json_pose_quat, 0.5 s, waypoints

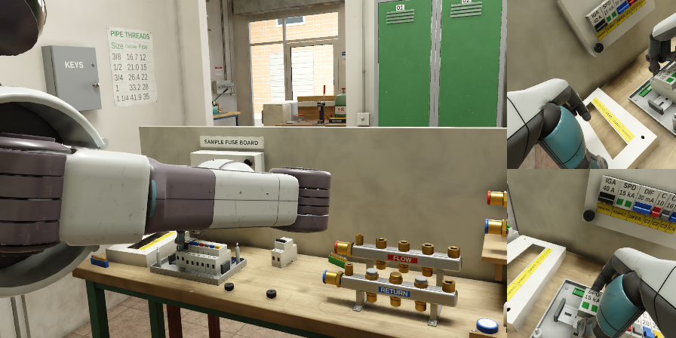R 711 268 960, -5 32 -95, 98 18 1, 30, tips 23 21 154, 22 88 154, 9 56 78. L 652 473 1018, 0 1 -100, -100 -1 0, 47, tips 21 -11 154, 21 -104 155, 8 -54 93. Base. Camera -168 -745 1421, 75 64 -19, 64 -77 -5
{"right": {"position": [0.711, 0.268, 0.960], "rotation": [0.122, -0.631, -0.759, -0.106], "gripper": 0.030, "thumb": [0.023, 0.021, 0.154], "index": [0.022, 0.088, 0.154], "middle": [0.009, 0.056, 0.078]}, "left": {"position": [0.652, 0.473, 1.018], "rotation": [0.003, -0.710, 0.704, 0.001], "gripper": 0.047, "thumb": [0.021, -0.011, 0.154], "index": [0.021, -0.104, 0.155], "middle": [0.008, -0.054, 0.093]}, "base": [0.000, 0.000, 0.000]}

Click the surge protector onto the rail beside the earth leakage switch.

{"right": {"position": [0.710, 0.265, 0.965], "rotation": [0.120, -0.632, -0.759, -0.106], "gripper": 0.015, "thumb": [0.024, 0.048, 0.148], "index": [0.026, 0.064, 0.149], "middle": [0.009, 0.056, 0.079]}, "left": {"position": [0.653, 0.474, 1.019], "rotation": [0.003, -0.710, 0.704, 0.000], "thumb": [0.021, -0.012, 0.154], "middle": [0.008, -0.055, 0.093]}}
